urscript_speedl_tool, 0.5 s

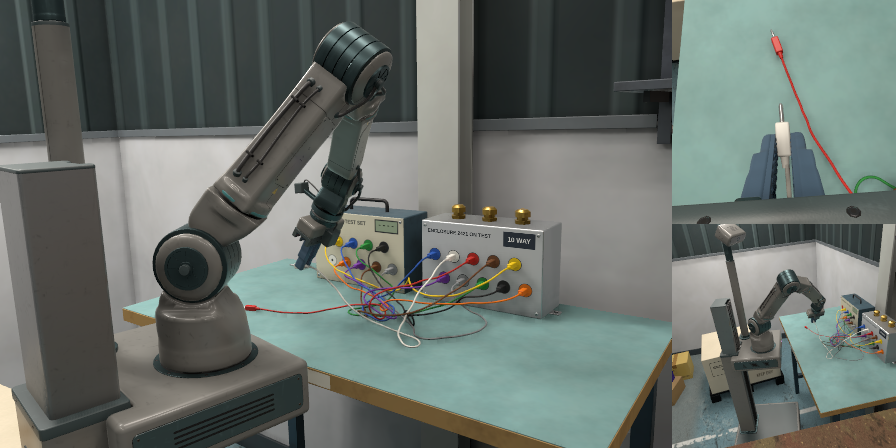R -84 312 1251, -41 86 29, 58 0 81, 11. Base. Camera 450, -1 18 98, 100 4 0

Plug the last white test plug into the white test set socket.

speedl(in_tool([0.127, 0.152, 0.009, -0.58, -0.01, 1.02]), a=5)
rq_move(255)
set_base([0.000, 0.000, 0.000])
